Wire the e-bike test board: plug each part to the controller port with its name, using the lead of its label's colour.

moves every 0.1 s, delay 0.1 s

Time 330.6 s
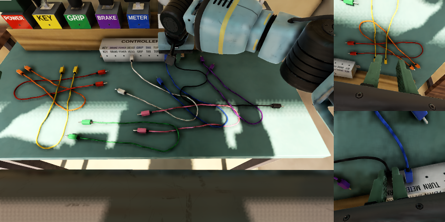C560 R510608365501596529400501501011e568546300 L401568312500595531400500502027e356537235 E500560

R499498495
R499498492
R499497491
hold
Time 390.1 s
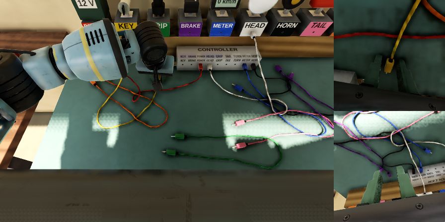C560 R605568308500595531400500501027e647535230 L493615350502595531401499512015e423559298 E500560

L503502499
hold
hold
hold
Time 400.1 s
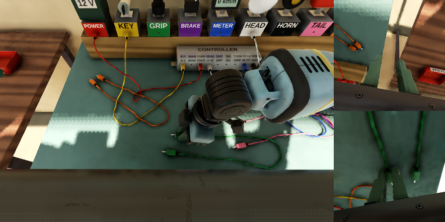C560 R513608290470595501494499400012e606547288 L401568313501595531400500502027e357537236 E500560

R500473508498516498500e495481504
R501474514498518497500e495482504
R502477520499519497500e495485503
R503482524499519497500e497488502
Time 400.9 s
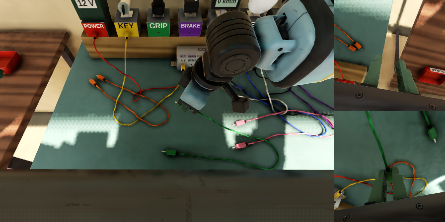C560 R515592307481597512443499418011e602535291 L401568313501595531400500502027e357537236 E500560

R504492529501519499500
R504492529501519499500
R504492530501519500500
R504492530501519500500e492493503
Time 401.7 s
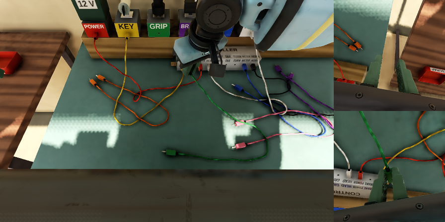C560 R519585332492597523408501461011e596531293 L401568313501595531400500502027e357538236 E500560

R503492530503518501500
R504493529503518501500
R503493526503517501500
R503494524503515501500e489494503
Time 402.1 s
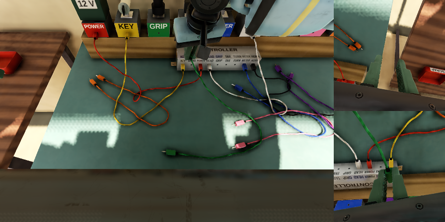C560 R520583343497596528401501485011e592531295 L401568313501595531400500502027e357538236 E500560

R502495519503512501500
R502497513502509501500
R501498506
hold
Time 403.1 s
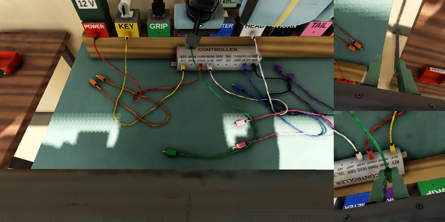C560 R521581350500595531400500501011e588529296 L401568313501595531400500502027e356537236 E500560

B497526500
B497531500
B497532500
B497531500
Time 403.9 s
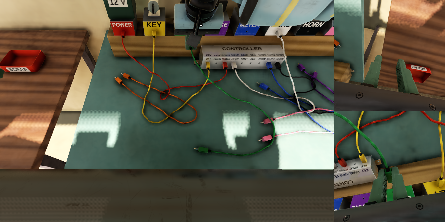C560 R522581350501595531400500501011e590529296 L401568313501595531400501502027e358537236 E500560

hold
hold
hold
hold
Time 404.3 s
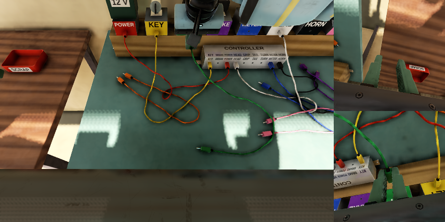C560 R521581350500595531400500501011e588529296 L401568313501595531400500502027e356537236 E500560

hold
hold
hold
R500504510
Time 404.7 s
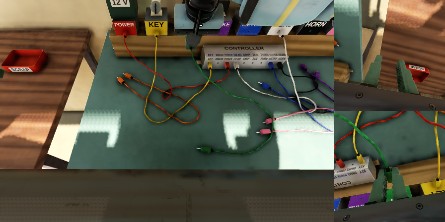C560 R521581350500595531400500501011e588529296 L401568313501595531400500502027e357537236 E500560

R500509520
R500513531
R500514537500500500500
R500512533
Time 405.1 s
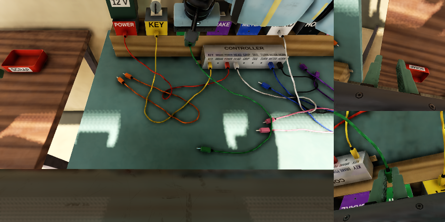C560 R521586362500595530400500501011e582533298 L401568313501595531400500502027e357537236 E500560

R500508523
R500503513
hold
hold
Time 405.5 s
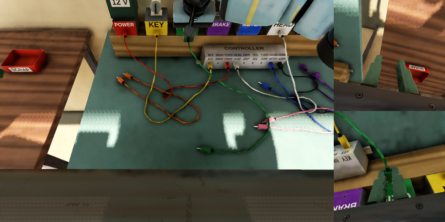C560 R521588369500595530400500500011e577535299 L401568313501595531400500502027e357537236 E500560

hold
R501500503
R501500507
R500500508
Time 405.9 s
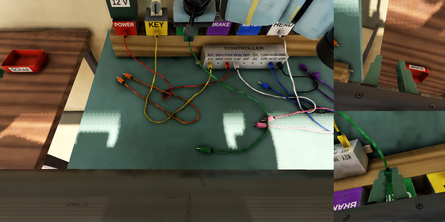C560 R522588370500595530400500501011e576535299 L401568313501595531400500502027e357537236 E500560

R499500507
R499500508
R500500509
R500500508
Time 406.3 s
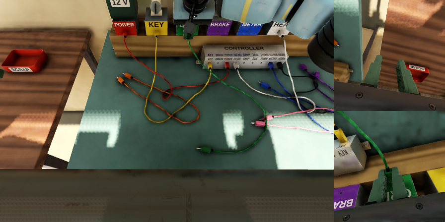C560 R522588373500596529400500501011e573536300 L401568313501595531400500502027e357538237 E500560

hold
hold
hold
R500500505
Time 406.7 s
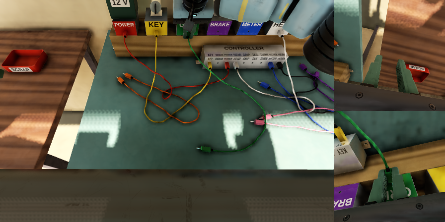C560 R522588374500596529400500501011e572536300 L401568313501595531400500502027e357538237 E500560

R500500511503500500500
R500501518504500500500e491499500
R500501521505500500500e490498500
R500501522506500501500
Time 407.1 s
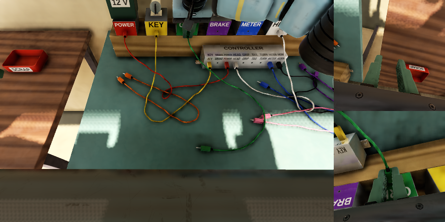C560 R521588376501596529400501501011e569535301 L401568313501595531400500502027e356538238 E500560

R500501519506500501500
R501501517
R501501511504499501500
R500500505503500501500
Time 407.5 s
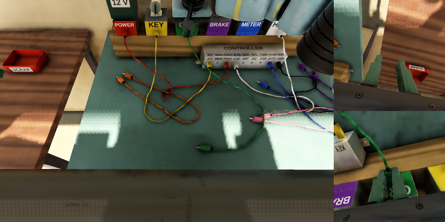C560 R522588376501596529400501501011e570535301 L401568313501595531400500502027e357538237 E500560

R500500503502500501500
hold
hold
R500500502
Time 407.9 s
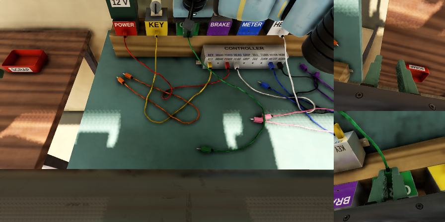C560 R522588375500596530400500501011e571535300 L401568313501595531400500502027e357538237 E500560

R500500500502499500510
R500500499502500500509
R500500499501500500500
R500500500
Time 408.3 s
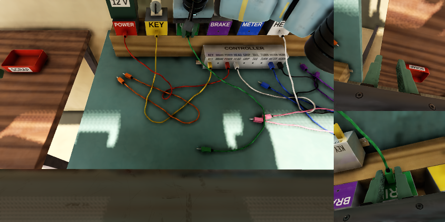C560 R522588375500595531400500501020e572535300 L401568313501595531400500502027e357537236 E500560

hold
hold
hold
R500491496
R500481490500499500500
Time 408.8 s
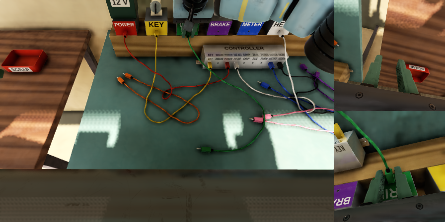C560 R522588375500595531400500501020e572535299 L401568313501595531400500502027e357537236 E500560

R500478477499494500500
R500483465498488499500
R498490456497484499500e530492494
R494498450496482499507e528493493
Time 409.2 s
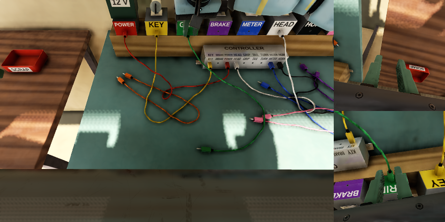C560 R521579361497596529401501485020e584530297 L401568313501595531400500502027e357537236 E500560

R491504449497481499500
R489508449497480499500
R487510449497480499500
R486511449497481500500e510505497
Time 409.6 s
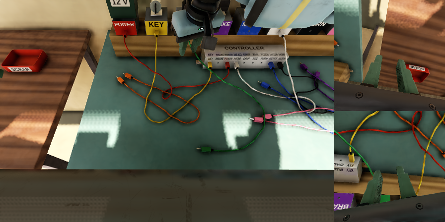C560 R517581339490597524409501458027e592530295 L401568313501595531400500502027e357537236 E500560

R486511450498481500500e509503497
R486512450498480500500e507505498
R486512450498480500500e504505499
R486512451499481501500
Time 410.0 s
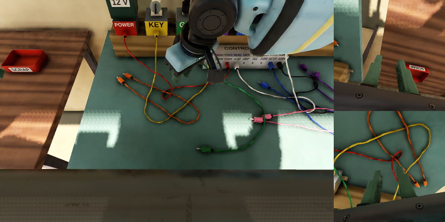C560 R511586320485597519423500437027e595532294 L401568313501595531400500502027e357537236 E500560

R486511451500481501500
R486512450499481501500
R485511450499480501500e492507504
R485511451500480502500e490505504
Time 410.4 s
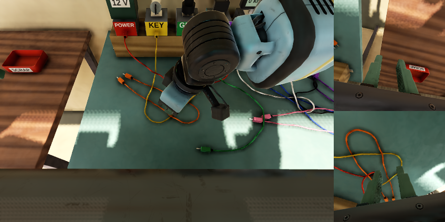C560 R504591297478597513447499415027e593536295 L401568313501595531400500502027e357537236 E500560

R486511451501481502500
R487511452501482502500
R488512454500483502500
R488509460501484502500
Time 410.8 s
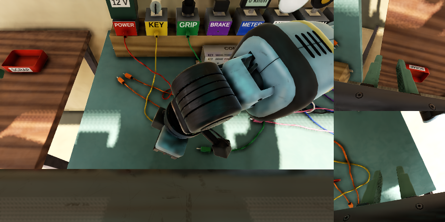C560 R498596276472596508472499404027e587540297 L401568313501595531400500502027e357538236 E500560

R491507469501488502500
R494505478500491502500e489502502
R497502488e494500501
R499501497500499500500
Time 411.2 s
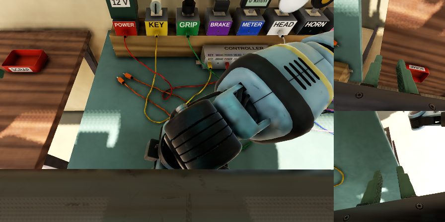C560 R495598266469595504485500401027e581541298 L401568313501595531400500502027e357538236 E500560

R500500500
hold
hold
B501496500
B504490500
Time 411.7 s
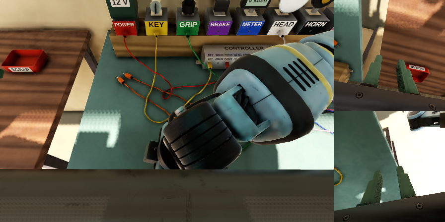C560 R495598266470595505485500401027e582541298 L401568313501595531400500502027e357537236 E500560

B506484500
B509478500
B511473500
B512469501
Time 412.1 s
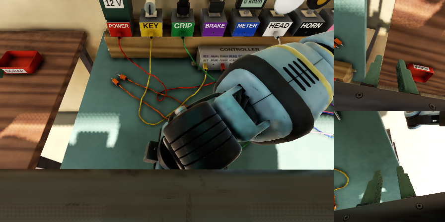C560 R495598266470595505485500401027e583541299 L401568313501595531400501502027e358537237 E500560

B512466501
B513465501
B513465500
B512468500
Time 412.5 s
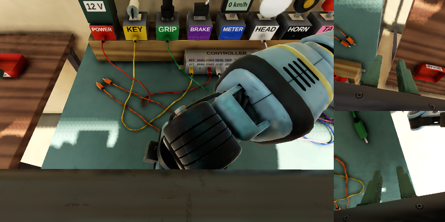C560 R495598266469595505485500401027e583541299 L401568313501595531400500502027e358538237 E500560

B511471500
B510475500
B508480500
B505486500
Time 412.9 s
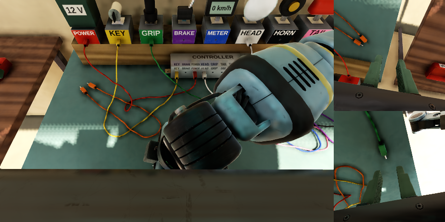C560 R495598266469595505485500401027e582541299 L401568313501595531400500502027e357537237 E500560

B502493500
hold
hold
hold
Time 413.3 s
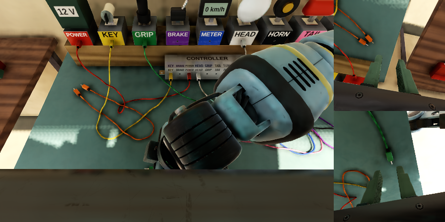C560 R495598266469595505485500401027e581541298 L401568313501595531400500502027e357537236 E500560

hold
hold
hold
R500501500
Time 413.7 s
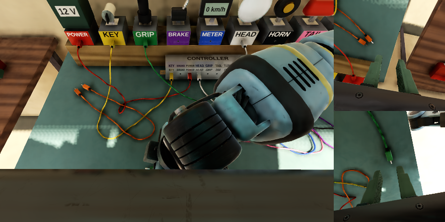C560 R495598266469595505485500401027e581541298 L401568313501595531400500502027e357537236 E500560

R500509499
R501518499
R501521499
R501518499
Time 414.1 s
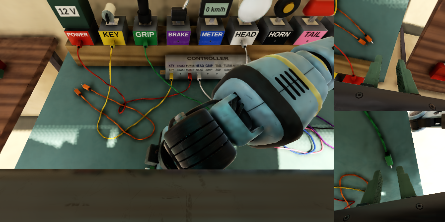C560 R496604266470595504485500401027e581546298 L401568313501595531400500502027e357537236 E500560

R500511499
hold
hold
hold
R499507500500498499500
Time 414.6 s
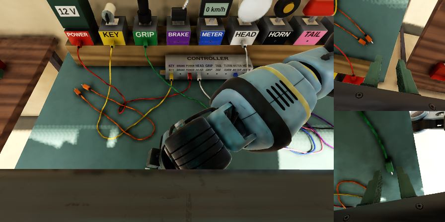C560 R496607266469595505485500401027e581548298 L401568313501595531400500502027e357537236 E500560

R498515500500496499500
R499517500500496500500
R500514500
R501511500
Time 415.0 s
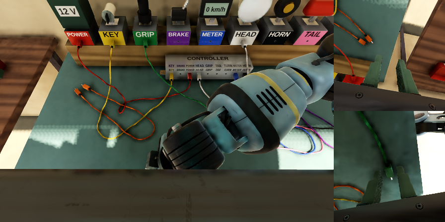C560 R495612266470595503489500401027e581552297 L401568313501595531400500502027e357537236 E500560

R500507500
R500503500
hold
R500503500500500500473
hold
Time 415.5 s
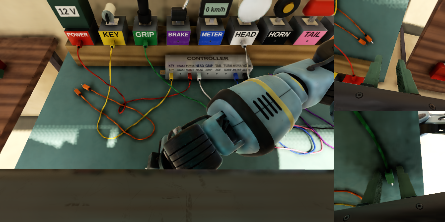C560 R495614266470595503489500401027e581553297 L401568313501595531400500502027e357537236 E500560

hold
hold
hold
hold
hold
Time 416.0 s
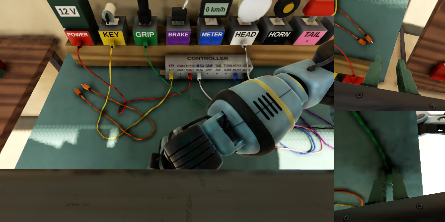C560 R495614265469595503490499401011e581553297 L401568313501595531400500502027e357538237 E500560

hold
R498493504
R495482506500502499500e495483504
R491469507499507499500
R488463509499513498500
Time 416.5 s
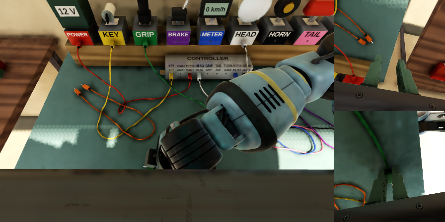C560 R493607267470595504485499401011e579547298 L401568313501595531400500502027e357537236 E500560

R484460513499517497500
R483460518498518497500
R487462526498519498500
R493465534499519498500
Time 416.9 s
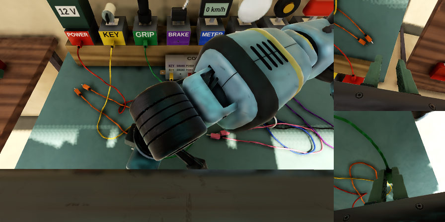C560 R487591275476597508460498408011e572537300 L401568313501595531400500502027e357537236 E500560

R500470540500519498500e506477499
R507476543500519499500
R517485544501519499500
R526494542501519499500
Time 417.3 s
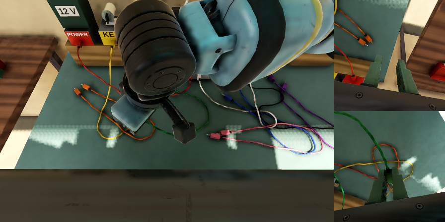C560 R490580293482597514436499423011e576530299 L401568313501595531400500502027e357537236 E500560

R533502537501519499500
R538509533501520499500
R540514529501519499500e532506492
R541517526501519500500e533506490
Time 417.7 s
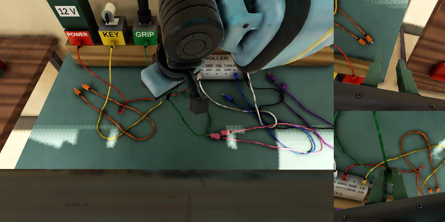C560 R506583307488597520416501445011e590532296 L401568313501595531400500502027e357537236 E500560

R540518524502519500500
R540519523502519500500
R540521523502519500500
R540522523503519501500
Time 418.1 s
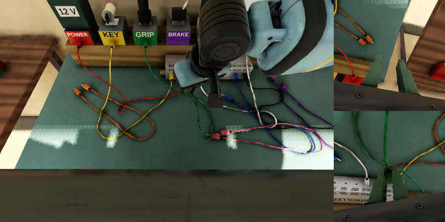C560 R523592317494597525404501471011e603536291 L401568313501595531400500502027e357537236 E500560

R537524524503518501500
R534526525503518501500e516512490
R526527526503515501500e509510494
R518526526502510501500
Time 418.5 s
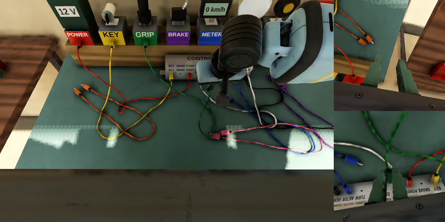C560 R538603328499595530400500497011e610542286 L401568313501595531400500502027e357538236 E500560

R509520524501505500500
R504510521
R500504512
hold
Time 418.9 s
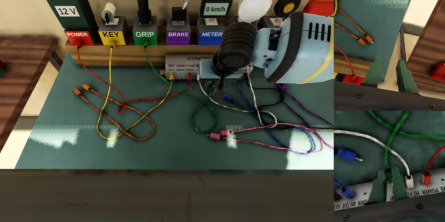C560 R540608336501595530400500501011e609545287 L401568313501595531400500502027e357537236 E500560

hold
hold
hold
R500500504
R500500507
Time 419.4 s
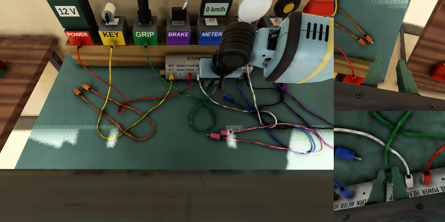C560 R540608336501595531400500501011e609545287 L401568313501595531400500502027e357537236 E500560

R500500507
R500500507
R500500509
R500500510
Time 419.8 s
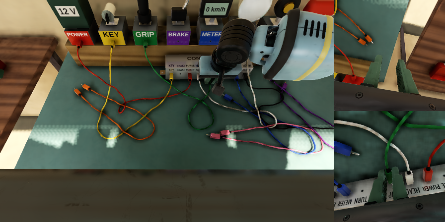C560 R540608340501595530400500501011e607545288 L401568313501595531400500502027e357537236 E500560

R500499508
hold
hold
hold
